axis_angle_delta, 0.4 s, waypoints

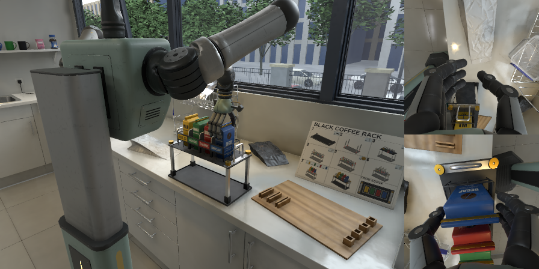R 450 -144 297, -2 0 -100, -98 17 2, 98, tips 0 -60 145, 23 55 147, 0 55 147, -23 55 147. L 572 412 314, 0 1 -100, 98 -20 -1, 21, tips 0 20 145, 23 -18 146, 0 -18 147, -23 -18 147. Base. Camera -452 -660 661, 77 54 -34, 57 -82 -2

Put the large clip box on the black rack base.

right position: 0.0 0.0 0.7; gripper: 9.8; thumb: 0.0 0.0 0.0; index: 0.0 0.2 0.0; middle: 0.0 0.2 0.0; ring: 0.0 0.1 0.0
left position: 0.0 0.0 0.0; gripper: 2.1; thumb: 0.0 0.1 0.0; index: 0.0 0.0 0.0; middle: 0.0 0.0 0.0; ring: 0.0 0.0 0.0
base: 0.0 0.0 0.0
